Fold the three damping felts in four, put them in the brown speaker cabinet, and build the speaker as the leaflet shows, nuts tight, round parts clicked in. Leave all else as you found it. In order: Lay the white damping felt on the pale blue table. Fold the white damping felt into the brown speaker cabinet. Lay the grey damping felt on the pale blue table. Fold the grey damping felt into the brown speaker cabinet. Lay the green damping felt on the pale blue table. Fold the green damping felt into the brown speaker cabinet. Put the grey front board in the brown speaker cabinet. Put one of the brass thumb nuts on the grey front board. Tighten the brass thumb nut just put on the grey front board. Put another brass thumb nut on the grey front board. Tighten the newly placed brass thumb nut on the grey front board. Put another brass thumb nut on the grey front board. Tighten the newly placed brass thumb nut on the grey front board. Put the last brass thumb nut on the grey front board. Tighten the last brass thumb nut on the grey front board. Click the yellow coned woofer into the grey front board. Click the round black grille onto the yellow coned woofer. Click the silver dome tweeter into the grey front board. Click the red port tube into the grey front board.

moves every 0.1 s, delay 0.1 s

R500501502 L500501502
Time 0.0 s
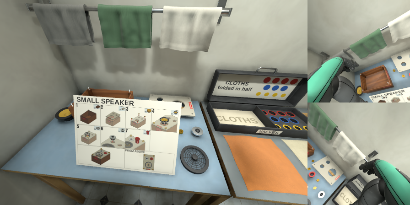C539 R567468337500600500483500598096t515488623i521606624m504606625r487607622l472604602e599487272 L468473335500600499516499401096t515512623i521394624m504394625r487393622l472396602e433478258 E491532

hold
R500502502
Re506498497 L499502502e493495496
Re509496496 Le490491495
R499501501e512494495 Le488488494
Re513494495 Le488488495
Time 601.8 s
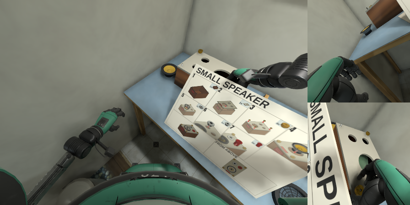C557 R582595330499600501493499600024t515519624i515573625m506544574r490540566l479539560e630533235 L460636312514591538467541415046t515483624i521423625m504423625r487423621l473421609e408587198 E500550

R501493499500488500500
R501497499500486499500
R501499499500485499500
R501499499500485500500
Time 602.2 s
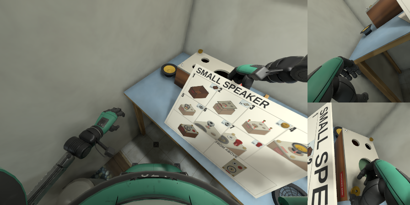C557 R583591330499600501478499597025t515519624i515574625m506544574r490540566l479539560e631533233 L460636312514591538467541415046t515483624i521423625m504423625r487423621l473421609e408587198 E500550

R501499498500485500500
R501499498499485500500
R501499498499484500500
R501499499500484500500
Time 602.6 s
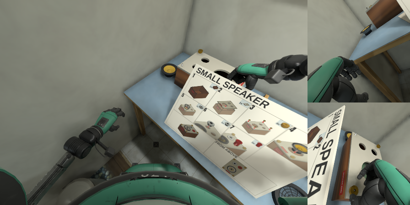C557 R584591329500600500457500590025t515519624i515574625m506544574r490540566l479539560e631532233 L460636312514591538467541415046t515483624i521423625m504423625r487423621l473421609e408587198 E500550

R500499499500485500500
R499500499500485500500
R499501498500485500500
R499501498500485500500
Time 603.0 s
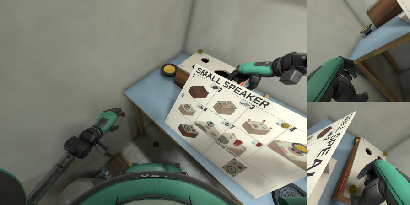C557 R584590329500600500439500579025t515519624i515574625m506544574r490540566l479539560e630533234 L460636312514591538467541415046t515483624i521423625m504423625r487423621l473421609e408587198 E500550

R499501498500485500500
R499501498500484500500
R499502498500484500500
R499502499500485499500
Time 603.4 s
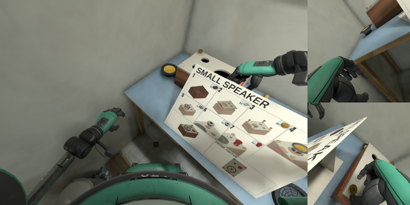C557 R584590329499600500423500564025t515519624i515574625m506544574r490540566l479539560e630533237 L460636312514591538467541415046t515483624i521423625m504423625r487423621l473421609e408587198 E500550

R499501499500485499500
R499501498500485500500
R499501498499485500500
R499501498499485500500
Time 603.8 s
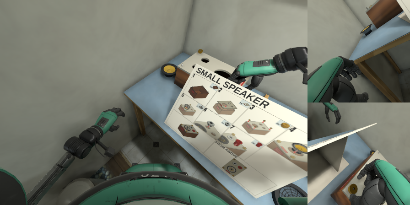C557 R585591329500600500411500545025t515519624i515574625m506544574r490540566l479539560e630535241 L460636312514591538467541415046t515483624i521423625m504423625r487423621l473421609e408587198 E500550

R499501499500486500500
R499501498500488500500
R499501498500491500500
R499501498500494500500
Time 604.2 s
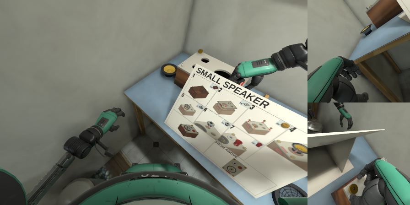C557 R585591328500600500404500529025t515519624i515574625m506544574r490540566l479539560e629536245 L460636312514591538467541415046t515483624i521423625m504423625r487423621l473421609e408587198 E500550

R499501499
hold
hold
R499502500
R499505500
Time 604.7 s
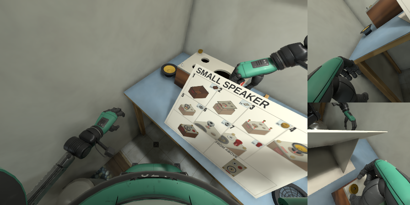C557 R585591328500600500402500522025t515519624i515574625m506544574r490540566l479539560e629536246 L460636312514591538467541415046t515483624i521423625m504423625r487423621l473421609e408587198 E500550

R500509501
R500511501500501499500
R500510500
R500507500
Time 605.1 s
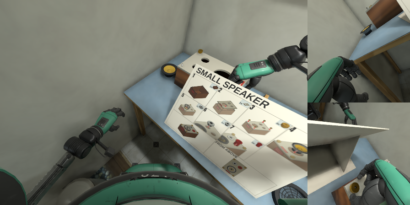C557 R585594329500600500402500522025t515519624i515574625m506544574r490540566l479539560e629537247 L460636312514591538467541415046t515483624i521423625m504423625r487423621l473421609e408587198 E500550

hold
hold
hold
Rt500505500i500495500
hold
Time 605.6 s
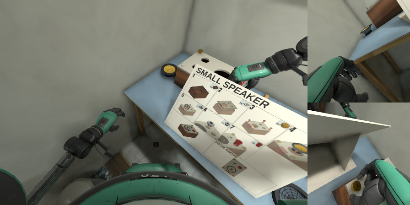C557 R585596329500600500403500523025t515519624i515574625m506544574r490540566l479539560e629537247 L460636312514591538467541415046t515483624i521423625m504423625r487423621l473421609e408587198 E500550

Ri500495500
Rt500503500i500495500
Rt500503500i500495500
Rt500503500i500495500
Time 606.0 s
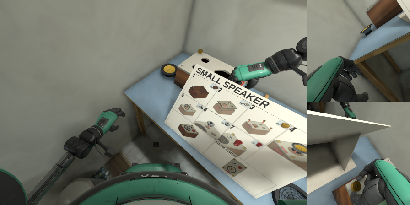C557 R585596329500600500403500523017t515524624i515569625m506544574r490540566l479539560e629537247 L460636312514591538467541415046t515483624i521423625m504423625r487423621l473421609e408587198 E500550

Rt500503500i500495500
Rt500503500i500495500
Rt500504500i500497500
Rt500507499i501492498l500500499
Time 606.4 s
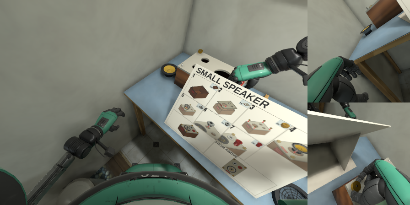C557 R585596329500600500403500523011t515527624i515564626m506544574r490540566l479539560e629537247 L460636312514591538467541415046t515483624i521423625m504423625r487423621l473421609e408587198 E500550

Rt502522493i504477491m500500497r500500497l500500498
Rt504535484i507465481l501500497
Rt505538481i508462478m500500497r500500497
Rt505539481i508461478m500500497r500500497l501500497
Ri508462479m500500497r500500497
Rm500500497r500500497l500500498
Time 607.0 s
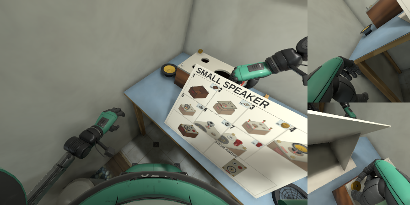C557 R585596329500600500403500523008t515529624i516562625m506544570r490540562l480539556e629537247 L460636312514591538467541415046t515483624i521423625m504423625r487423621l473421609e408587198 E500550

Rm500500497r500500497l500500498
R498500499500501500500
R498500499500504500500m500500497r500501498l500501498
R498500499500506500500
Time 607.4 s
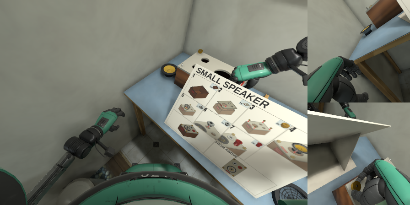C557 R585596329500600500403500524008t515529624i515561625m506544567r491540559l479539554e629537247 L460636312514591538467541415046t515483624i521423625m504423625r487423621l473421609e408587198 E500550

R498500499500506500500m500500497r499501498
R498500499500506500500m500501498l500501499
R499500500500506500500
R499500500501506499500t508539481m500501499r500501499l500501499
